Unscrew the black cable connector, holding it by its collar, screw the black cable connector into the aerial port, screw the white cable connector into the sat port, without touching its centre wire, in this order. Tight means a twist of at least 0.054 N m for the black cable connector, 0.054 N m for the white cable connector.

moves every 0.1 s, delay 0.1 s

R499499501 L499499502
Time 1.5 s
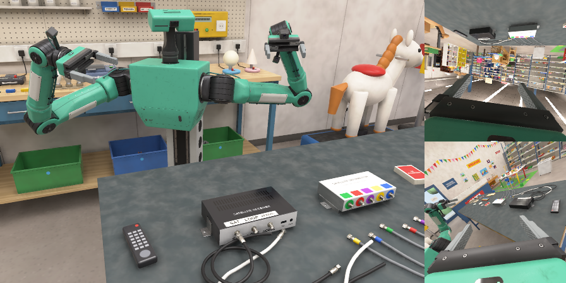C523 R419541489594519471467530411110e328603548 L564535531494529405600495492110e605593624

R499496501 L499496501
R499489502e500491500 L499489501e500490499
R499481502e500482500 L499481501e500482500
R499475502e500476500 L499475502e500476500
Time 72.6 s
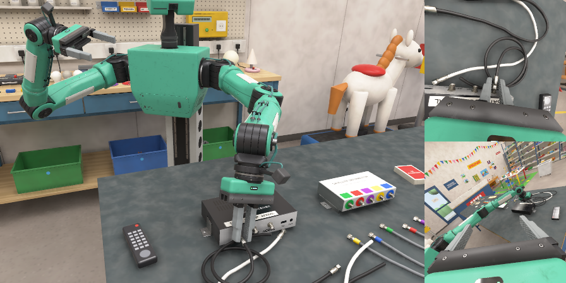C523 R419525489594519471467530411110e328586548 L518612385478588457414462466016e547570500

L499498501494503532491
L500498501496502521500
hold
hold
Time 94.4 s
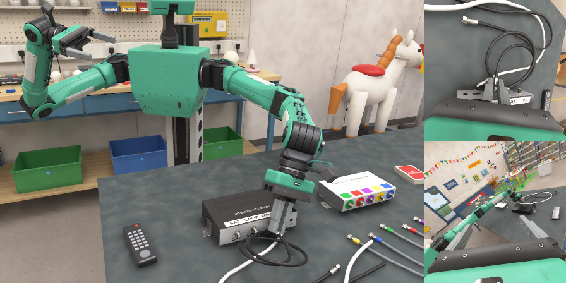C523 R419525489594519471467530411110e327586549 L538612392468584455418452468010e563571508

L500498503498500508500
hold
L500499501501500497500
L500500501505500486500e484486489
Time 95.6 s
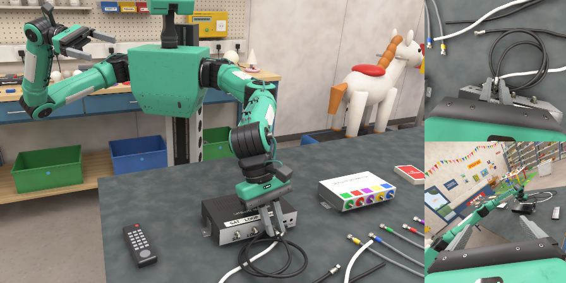C523 R419525489594519471467530411110e327586548 L538613392541589481412533466016e531563495

hold
hold
R502498502 L500499504499500502500
R500499502 L500500503496500514500
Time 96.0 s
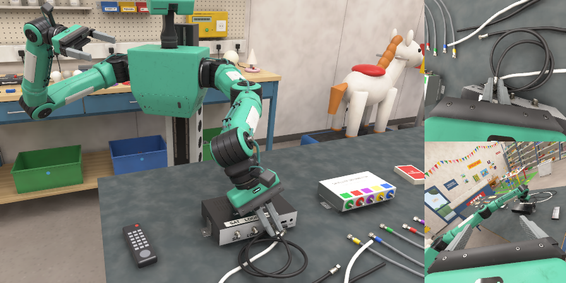C523 R419525489594519471467530411110e327586548 L538612392547586483415540466010e528563494

L499500503492500527500e546499509
L500500503490500534500
R500499501 L500500503490500534500
L499500503490500534500
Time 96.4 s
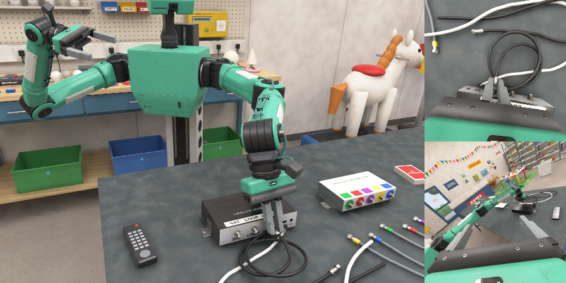C523 R420525489594519471467530411110e327586549 L538612392507595469407495463010e550564501

L499500502490500534500
L498500502490501534500
L499499502491501532510
L499499502494501520506e513514510
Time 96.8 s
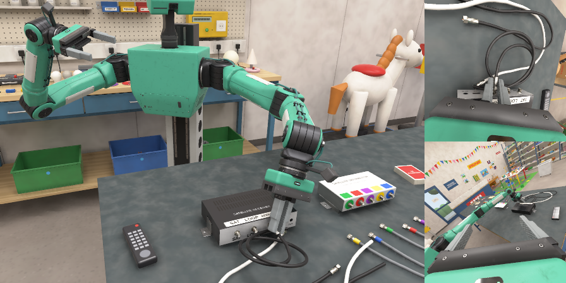C523 R420525489594519471467530411110e327586549 L537612392463581455421447469021e565574510

L500498502498500505500
R498499502 L498498502504500487500
L499498502508499473500
L499498502510499466500
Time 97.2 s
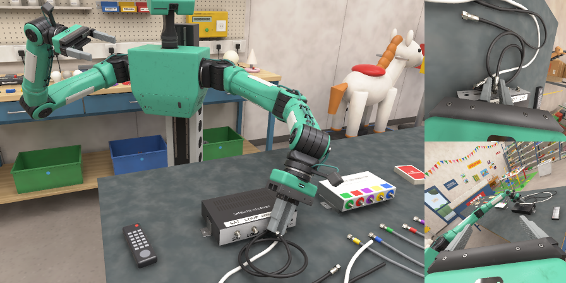C523 R419525489594519471467530411110e327586549 L537613392473587458415458467016e563571508

L501498502511499465500
L501498502511499465500
L501498502511500464500
L500498503511500464500
